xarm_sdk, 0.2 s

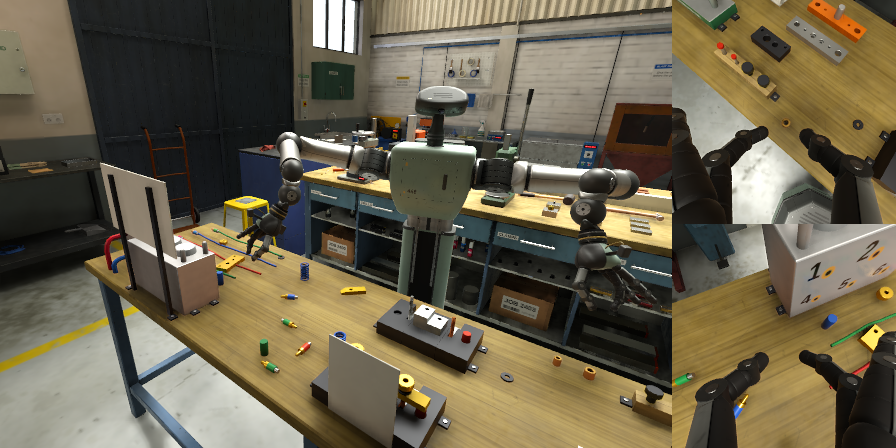R 568 -494 152, 46 -38 -80, -58 -81 4, 34, tips 0 -27 145, 23 102 130, 0 25 146, -23 102 129. L 524 494 190, 53 21 -82, 37 -93 0, 35, tips 0 27 145, 23 -102 129, 0 -26 146, -23 -102 129. Base. Camera 1442 155 655, -87 -35 -35, -38 93 2
right.set_servo_cartesian([568.0, -494.3, 151.8, 176.9, -36.5, -34.0])
right.set_gripper_position(231)
right.move_thumb(0.0, -26.9, 144.9)
right.move_index(23.0, 101.7, 130.0)
right.move_middle(0.0, 25.1, 146.3)
right.move_ring(-23.0, 102.3, 129.2)
left.set_servo_cartesian([524.1, 493.9, 190.4, -180.0, -34.8, 21.4])
left.set_gripper_position(237)
left.move_thumb(0.0, 27.2, 144.7)
left.move_index(23.0, -102.4, 129.2)
left.move_middle(0.0, -25.6, 146.2)
left.move_ring(-23.0, -102.4, 129.2)
base.move(0.0, 0.0, 0.0)

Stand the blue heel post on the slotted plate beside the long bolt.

right.set_servo_cartesian([568.6, -543.9, 135.9, 176.9, -36.5, -43.4])
right.set_gripper_position(235)
right.move_thumb(0.0, -26.8, 144.3)
right.move_index(23.0, 103.3, 129.0)
right.move_middle(0.0, 25.9, 146.5)
right.move_ring(-23.0, 102.1, 129.2)
left.set_servo_cartesian([524.4, 494.1, 190.2, -180.0, -34.8, 21.4])
left.set_gripper_position(241)
left.move_thumb(0.0, 27.9, 144.6)
left.move_index(23.0, -102.6, 129.1)
left.move_middle(0.0, -25.7, 146.2)
left.move_ring(-23.0, -102.6, 129.1)
base.move(0.1, -0.1, 0.0)
